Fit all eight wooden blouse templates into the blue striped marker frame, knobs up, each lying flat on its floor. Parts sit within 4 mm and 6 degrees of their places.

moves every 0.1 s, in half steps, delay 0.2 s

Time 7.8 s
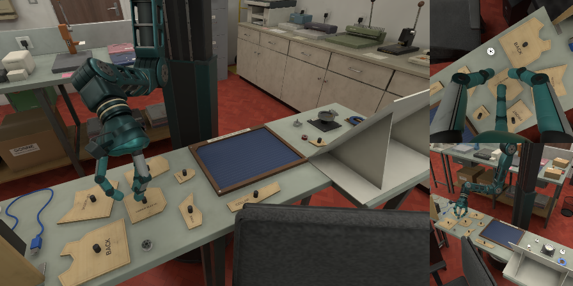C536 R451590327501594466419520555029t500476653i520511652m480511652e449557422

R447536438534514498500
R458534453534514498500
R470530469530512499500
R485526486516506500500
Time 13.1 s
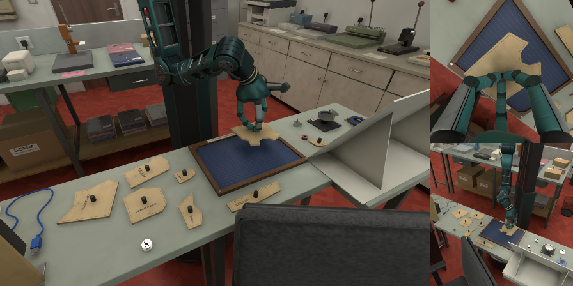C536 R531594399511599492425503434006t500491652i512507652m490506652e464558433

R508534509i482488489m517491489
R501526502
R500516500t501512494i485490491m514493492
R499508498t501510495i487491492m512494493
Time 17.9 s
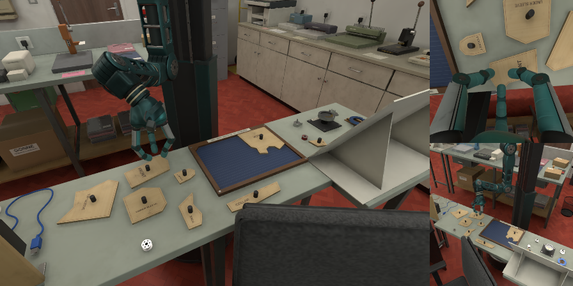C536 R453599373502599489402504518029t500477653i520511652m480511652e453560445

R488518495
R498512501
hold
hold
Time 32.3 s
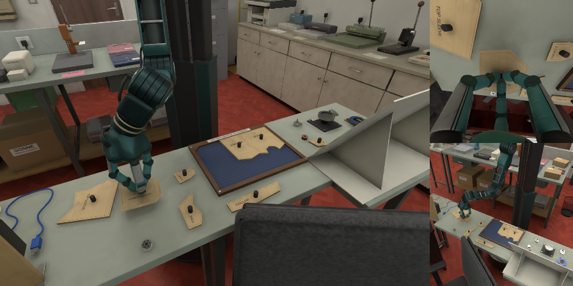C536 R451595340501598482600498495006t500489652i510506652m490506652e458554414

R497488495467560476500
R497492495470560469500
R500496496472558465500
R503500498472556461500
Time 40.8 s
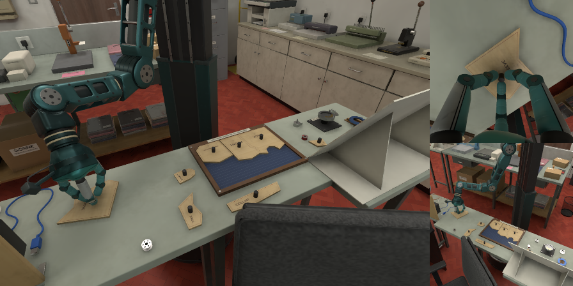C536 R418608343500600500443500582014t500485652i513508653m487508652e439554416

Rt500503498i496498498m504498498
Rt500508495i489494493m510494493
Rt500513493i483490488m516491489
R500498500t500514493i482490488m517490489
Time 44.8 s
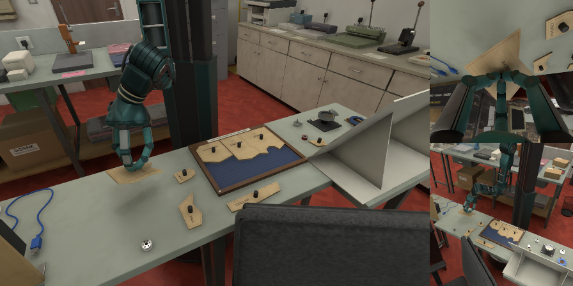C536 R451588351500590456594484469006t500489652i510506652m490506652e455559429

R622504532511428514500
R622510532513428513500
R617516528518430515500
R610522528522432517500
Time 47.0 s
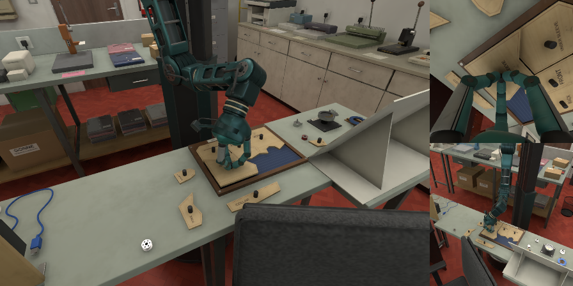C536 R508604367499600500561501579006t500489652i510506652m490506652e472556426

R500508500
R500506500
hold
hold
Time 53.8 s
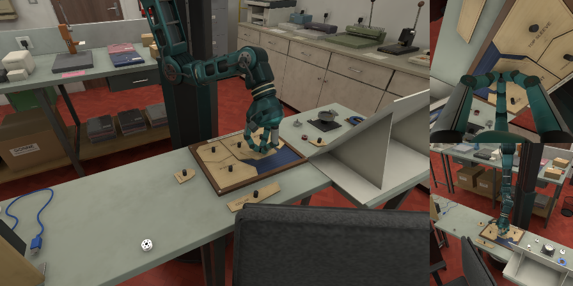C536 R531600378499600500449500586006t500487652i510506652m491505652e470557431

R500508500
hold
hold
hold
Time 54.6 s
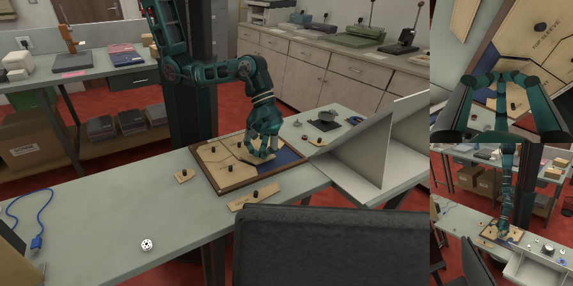C536 R531604378500600500448500585006t500487652i510506652m491505652e469557431

R498510501
R497510502
R496508500
R496506500
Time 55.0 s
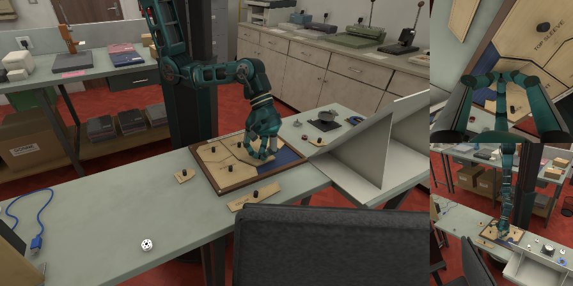C536 R531606379501600498447502585006t500487652i510506652m491505652e468558432

hold
R498502501
hold
hold
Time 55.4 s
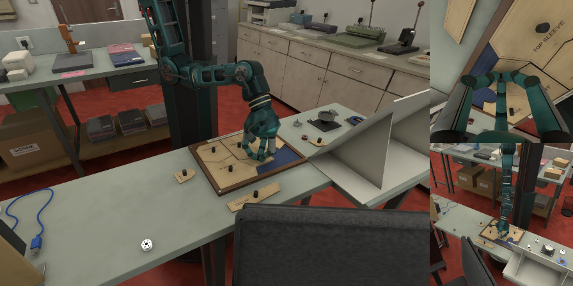C536 R530607379501600498447502585006t500487652i510505652m491505652e467558433

Rt500511494i487493492m514493492
R500502500t500504499i495498498m505497498
Rt500499500i501500500m499500500
Rt500499500
R500502500t500498499i501501499m499501499
R500496500t500498500i502501500m498501500
R500482500t500495500i505503500m494504500
R504468502499498498500t500492500i508505500m491505500
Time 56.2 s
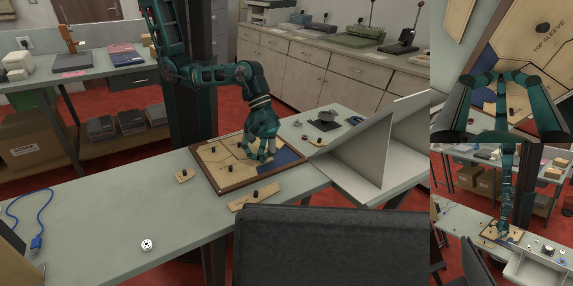C536 R530607379501600498447502585011t500485652i511507652m489506652e467558433

R524462509494494490500t500494500i507504500
R548464518487490482500
R570470528483484475500
R589478536485480474500
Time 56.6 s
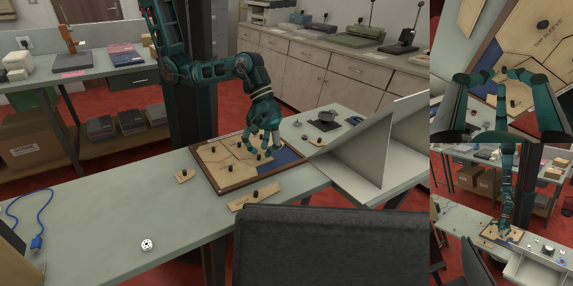C536 R534601380506600496444507583027t500477652i519511652m481511652e467558433

R602486539488476479500
R610490539492476486500
R613498542498476497500
R613506542502478508500
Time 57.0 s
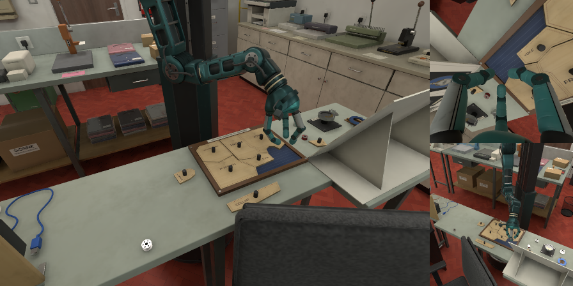C536 R556597388523596487434525571029t500477653i520511652m480511652e472557435

R605512540507480519500
R594514537511484526500
R575516532513486530500
R552516525511488526500
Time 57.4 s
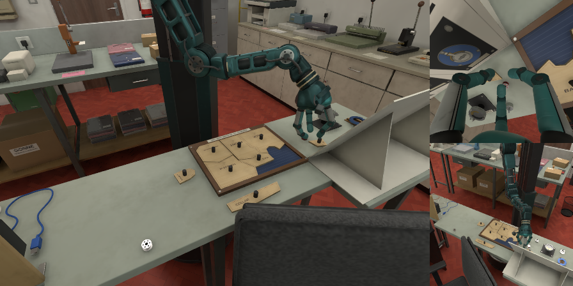C536 R576599396515599493423516562029t500477653i520511652m480511652e488551432

R525518515507494516500
R506518506
R498512501
R497504499
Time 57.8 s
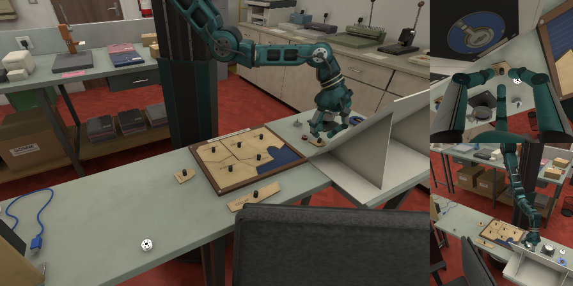C536 R585602401499600500418499557029t500477653i520511652m480511652e507539428

hold
hold
R502508499t500503500i498499500m502499500
R500518500t500505500i496498500m504498500
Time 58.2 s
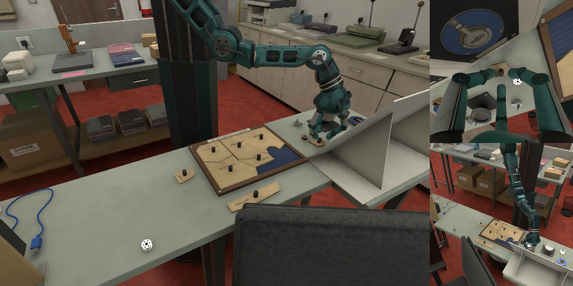C536 R585603401500600500418500557029t500477653i520511652m480511652e507538428

R499522498t500505500
R499520498t500505500i496498500m504498500
R500514500t500505500i496498500m504498500
R500508500t500505500i496498500m504498500
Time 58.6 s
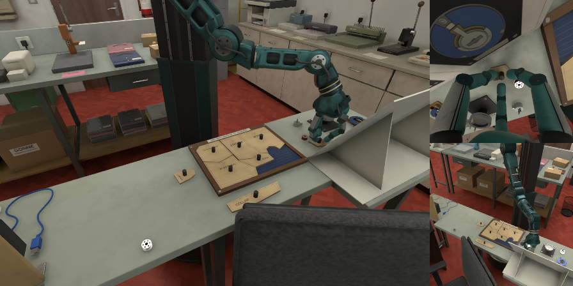C536 R585607400500600500418500557021t500482653i517510652m483510652e508538428

R500504500t500505500i496498500m504498500
Rt500505500i496498500m504498500
Rt500505500i496498500m504498500
Rt500503499i497498499m503498499
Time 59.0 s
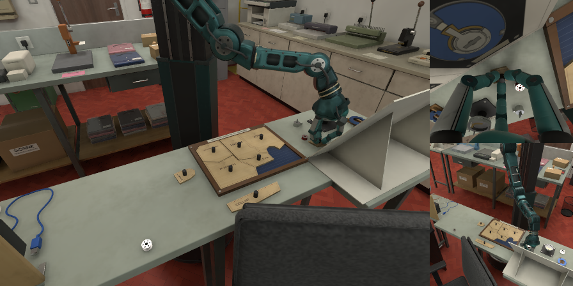C536 R585609400500600500418500557011t500488653i512507653m487507653e508537428

Rt500507495i490495494m510494494
Rt500512492i484491489m516491489
R500498500t500514492i483490488m518490488
R500490500t500513493
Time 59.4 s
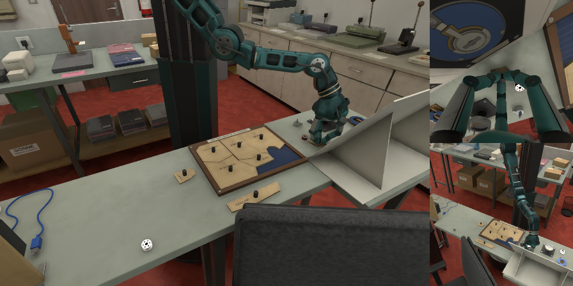C536 R585609400500600500418500557007t500490652i511506652m489506652e508538428

R498480501
R498470501i484491490
R498460501499502498500
R493458497497512488500
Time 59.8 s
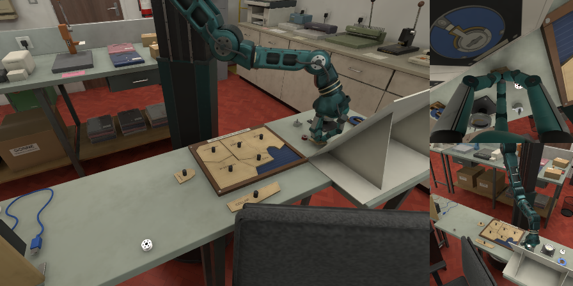C536 R585606400500600500418500557006t500491652i511506652m489506652e508538428

R484460493496526474500
R471466490497538467500
R461470486497548464500
R455478483501554467500
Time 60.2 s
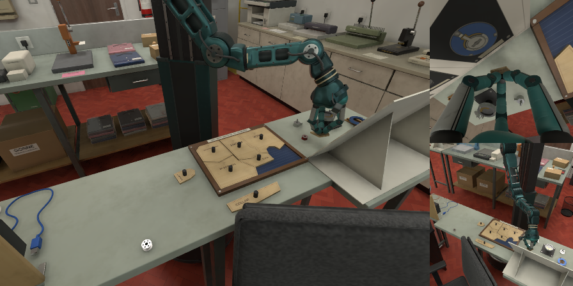C536 R583597399512599497427511567006t500491652i511506652m489506652e501543430

R449484481504558472500
R448492480508562482500
R447498478511564491500
R450504479516564504500
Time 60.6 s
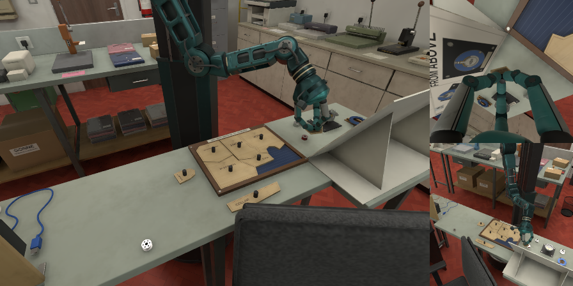C536 R574593396532594490462522590006t500491652i511506652m489506652e487552434

R450508479520564514500
R454514481522560524500
R457520482523554531500
R466522485523544531500
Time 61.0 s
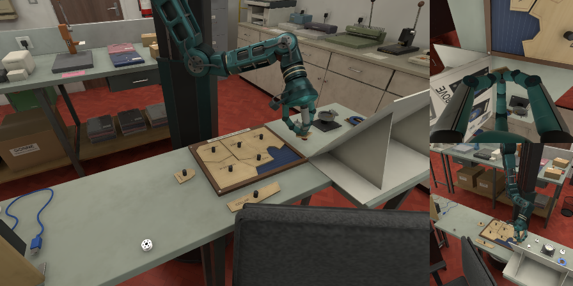C536 R563594391523597488506511599006t500491652i511506652m489506652e487552434

R471524490519534528500
R483530494513520518500
R492532498
R498526501501500502500
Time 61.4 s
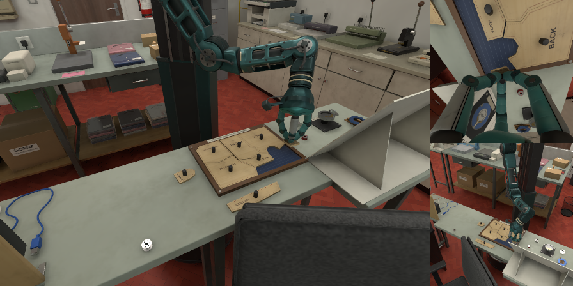C536 R555599389501600499534500594006t500491652i511506652m489506652e497546428

R499516503
R501508502
hold
hold
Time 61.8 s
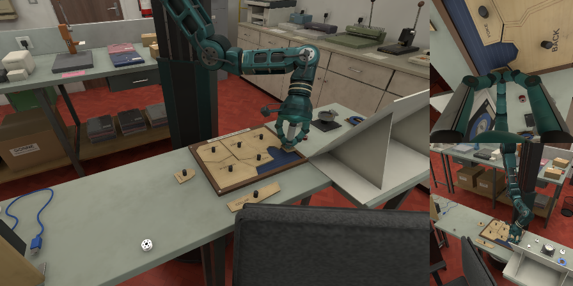C536 R555604389500600500535500594006t500491652i511506652m489506652e499545427

hold
R499502498
R498504497
R497508495
R498510497
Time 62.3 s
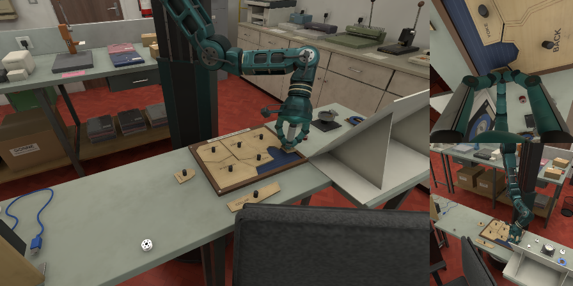C536 R555604389500600500535500594006t500491652i511506652m489506652e499545427

R498510501
R501508506
R501506506
R501504506
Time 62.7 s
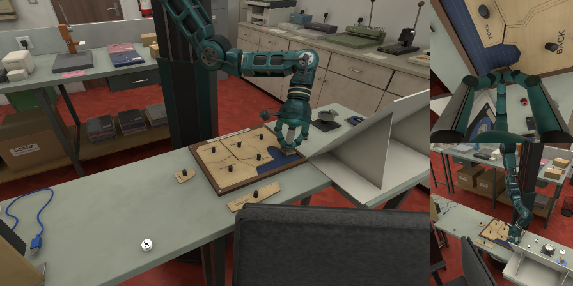C536 R555606388500600500535500594006t500491652i511506652m489506652e499545427

hold
R501502502502498499500
Rt500511494i483491490m517491489
hold
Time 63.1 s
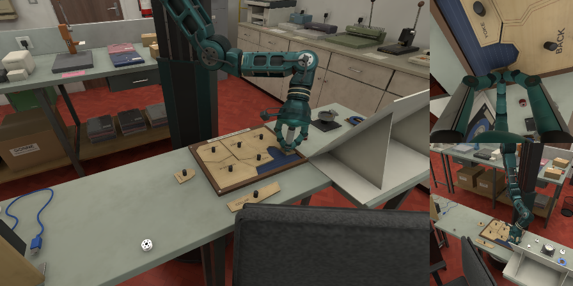C536 R555607390500600500535500594006t500491652i511506652m489506652e499545427

hold
Rt500506497i491495495m509495495
R500500500t500501500i499500500m501500500
Rt500499500i501500500m499500500
Rt500498500i501501500m499501500
Rt500498499i501501499m499501499
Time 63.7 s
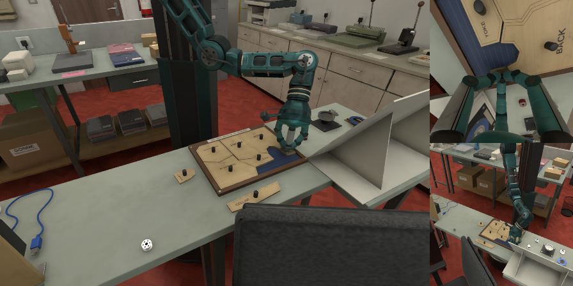C536 R555607389500600501534499594008t500490652i511506652m489507652e499545427

R500496500t500498499i502501499m498501499
R500482500t500491500i508505500m493504500
R495468499499502498500t500490501m493504501
R480466493492506491500t500492501i505503501
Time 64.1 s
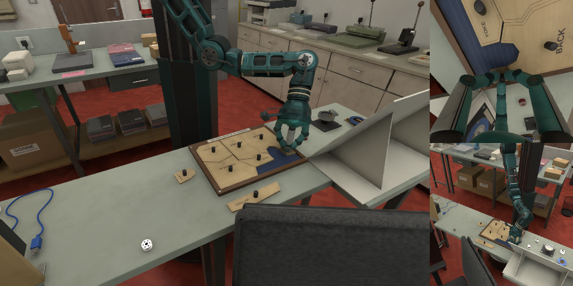C536 R555606389500600501534499594013t500487651i514508652m486508652e499545427

R460468487486510480500
R435472481482516474500
R417476475482520469500
R398482470481522472500
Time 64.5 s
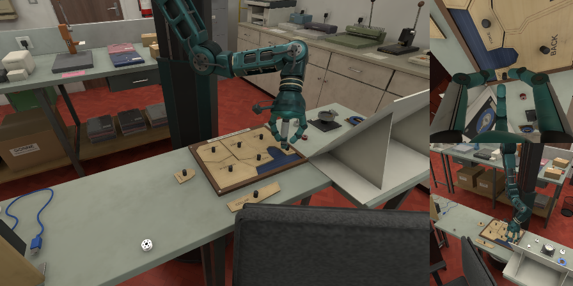C536 R548599387512599492540502591029t500477652i520512653m480511653e487552431

R389486466482524478500
R381490464486526485500
R375494463492528491500
R374498464498528501500
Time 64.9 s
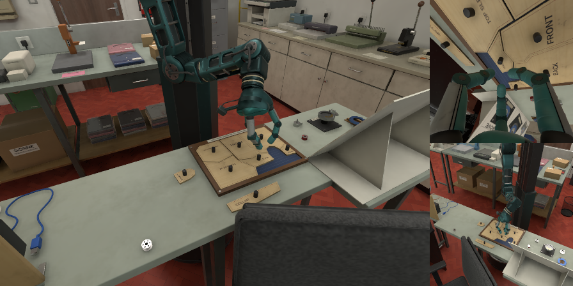C536 R526595380526594477556504583029t500477653i520512653m480511653e464559437

R375502463504528507500
R380508462513528513500
R385512464520526518500
R397514468524524521500
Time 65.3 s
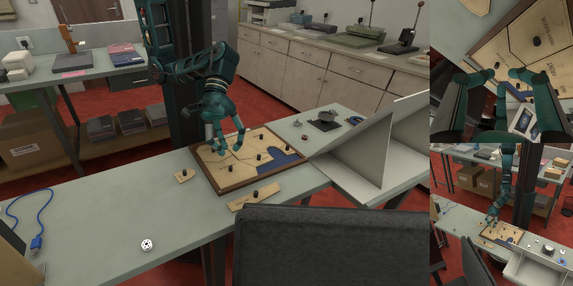C536 R502595373521594474570504572029t500477653i520512653m480511653e455560441

R408518471528520520500
R425520475529514518500
R442522481527510514500
R468522489515506510500
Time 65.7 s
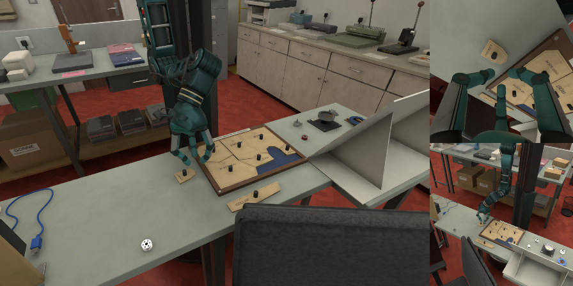C536 R481599367506599490580501561029t500477653i520512653m480511653e457559438

R488520495
R500512500
hold
hold
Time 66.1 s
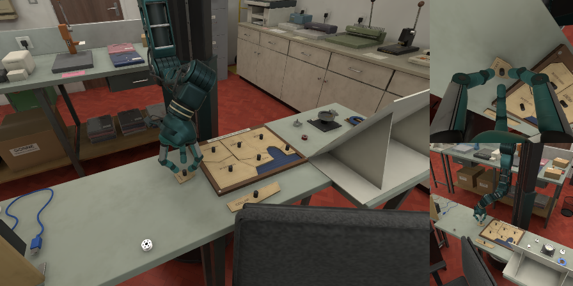C536 R475603365500600500582500558029t500477653i520512653m480511653e459559432

hold
R500508500t500505500i495497500m505497500
R498518501
R498522501t500505500i495497500m505497500
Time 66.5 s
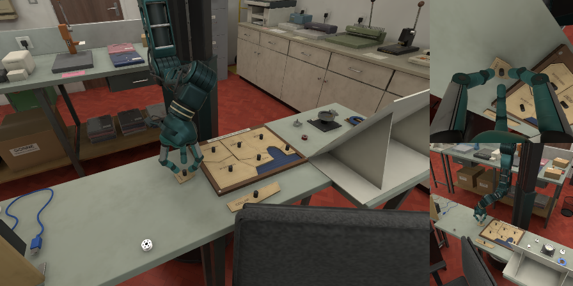C536 R475604365500600500582500558027t500478653i519511653m481511653e459559433

R500522500t500505500i495497500m505497500
R500516500t500505500i495497500m505497500
R500508500t500505500i495497500m505497500
Rt500505500i495497500m505497500
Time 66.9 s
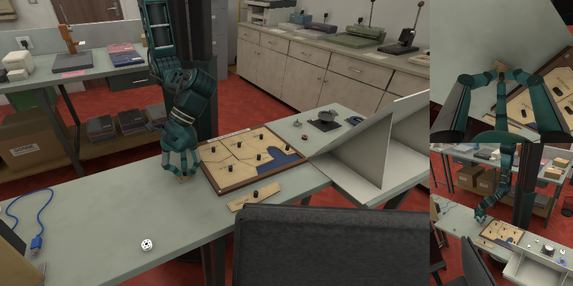C536 R475608365500600500582500558013t500485653i513507653m487507653e458559433

Rt500501500i498499499m502499499
R500502500t500505497i492495495m508495495
R500502500t500511493i485492490m515492490
Rt500514492i482489488m518489488
hold
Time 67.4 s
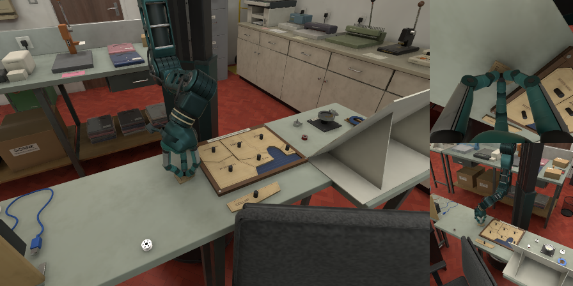C536 R475608365500600499582500558008t500488653i511506653m489506653e458559433

R500498500
R500490500
R500482500
R500470500
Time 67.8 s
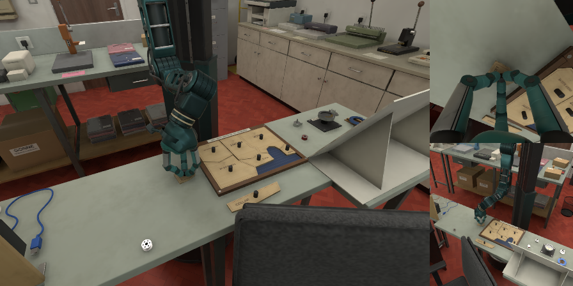C536 R475608365500600500582500558006t500489652i510506652m490506652e458559433

R503460501500498500500
R523456507491486496500
R548460514480472493500
R572466523472458491500
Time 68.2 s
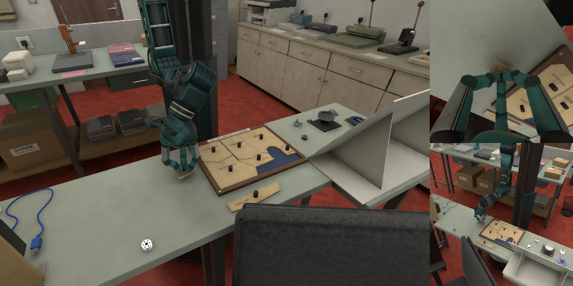C536 R475602365500600499581500558006t500489652i510506652m490506652e459559433

R588470527470448488500
R603478532472440489500
R611484534476434491500
R621490535484432496500
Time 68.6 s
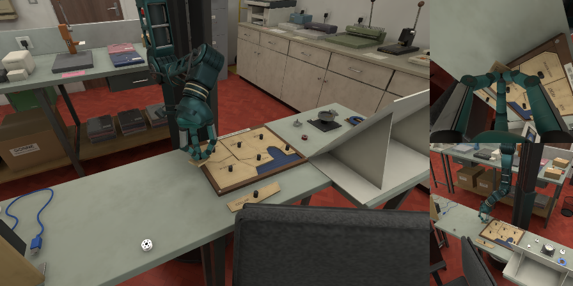C536 R489595369508598482562508578006t500489652i510506652m490506652e455560441

R625496537492430502500
R627502538500430512500
R624510536506432518500
R614514532512438523500
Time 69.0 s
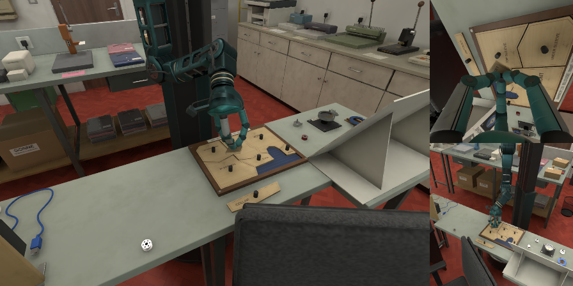C536 R514592376520595478520518596006t500489652i510506652m490506652e454560442

R602518530515444526500
R583522525516452527500
R562528519516464523500
R534532510511480514500
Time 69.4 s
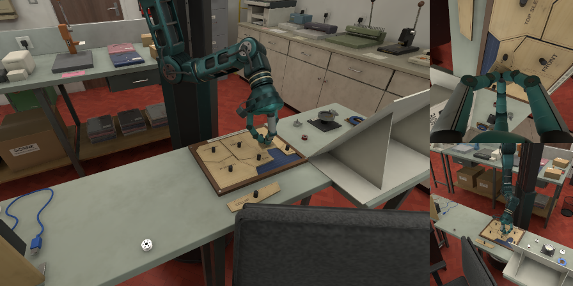C536 R537595384511599492473511596006t500489652i510506652m490506652e470558435

R511532503
R498526501
R498516501499500498500
R500508500
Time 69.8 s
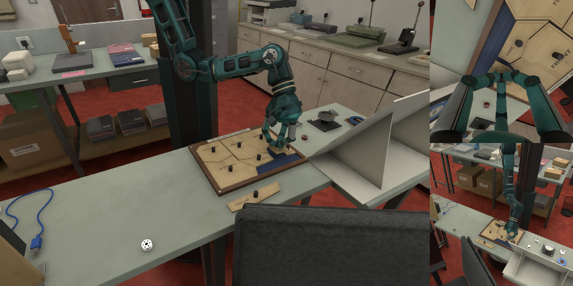C536 R546602387500600501456499590006t500489652i510506652m490506652e479555430

hold
hold
hold
R497500499
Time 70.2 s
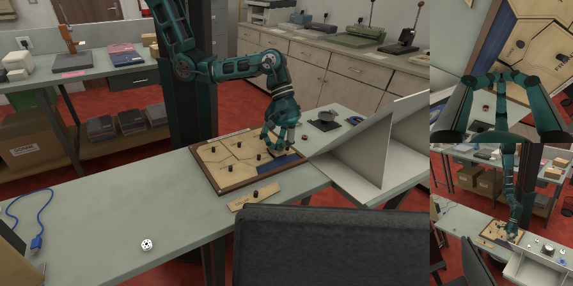C536 R546604387500600500456500590006t500489652i510506652m490506652e479555431

R497502499501500497500
R498506501
R500510500
R500510500
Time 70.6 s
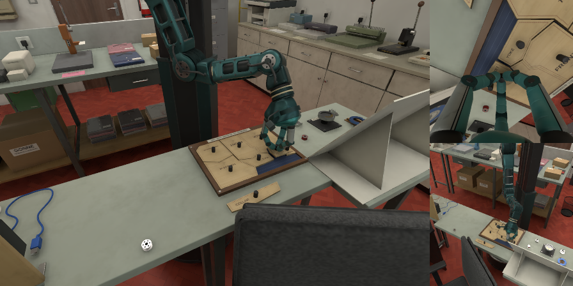C536 R545604387501600500456500590006t500489652i510506652m490506652e478555431

R499508503
R498508504
R498506504
R499504503
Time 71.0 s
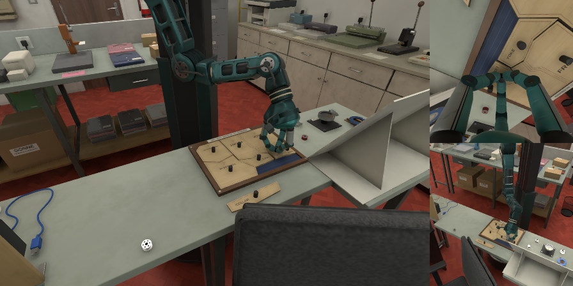C536 R545606387501600501456500590006t500489652i510506652m490506652e478555431

hold
hold
hold
R500502500t500506497i491495495m509495495
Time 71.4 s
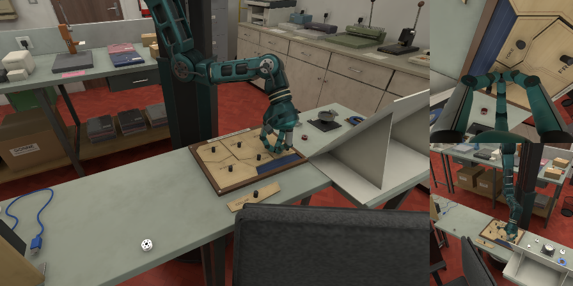C536 R545607387501600500456500590006t500489652i510506652m490506652e477555431

Rt500499500i499500500m501500500
Ri501500500m499500500
Rt500499500i501501500m499501500
R500500500t500498500i502501500m498501500
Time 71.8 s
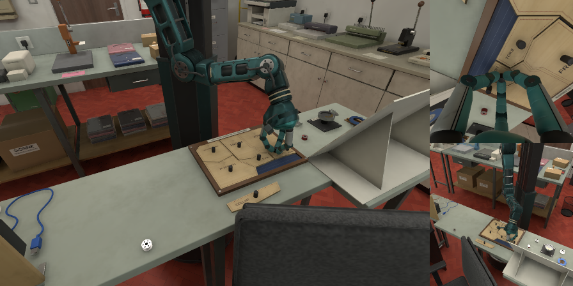C536 R545607387502600500456500590009t500487652i511506653m489506653e477555431

R500496500t500497500i502501500m498501500
R500482500t500491500i507504500m492504500
R499468498501502497500i507504500
R493462488496514489500
R486464476489528478500
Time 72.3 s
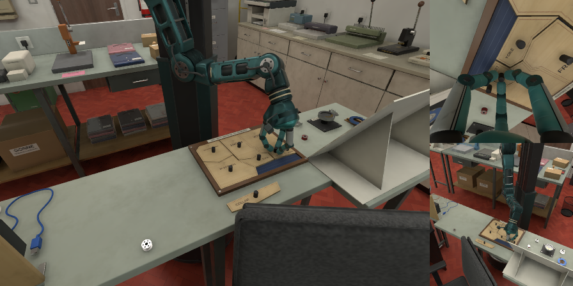C536 R545606387501600501456500590017t500483652i514508653m486508653e477555431

R479470464487540470500
R473474455488550468500
R470480446489558469500
R469486440492562470500
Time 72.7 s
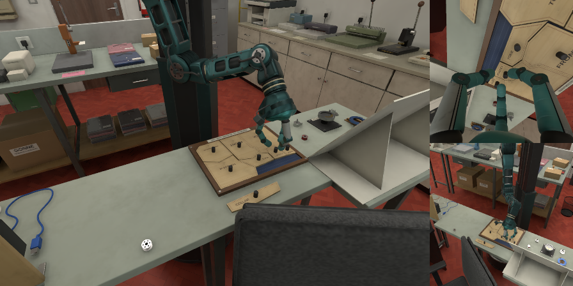C536 R542598381518598492479512597029t500477652i520511653m481511653e471557434

R467492433497566476500
R468498431503568482500
R470502430509568488500
R470508430516568495500
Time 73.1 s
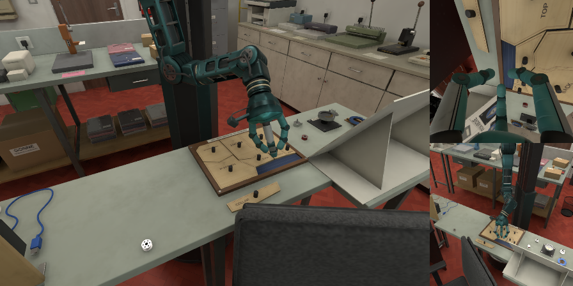C536 R537595370529593478520516597029t500477652i520511653m480511653e469558433

R471510431523566503500
R474512436527562510500
R476514444533556516500
R477514453534548517500
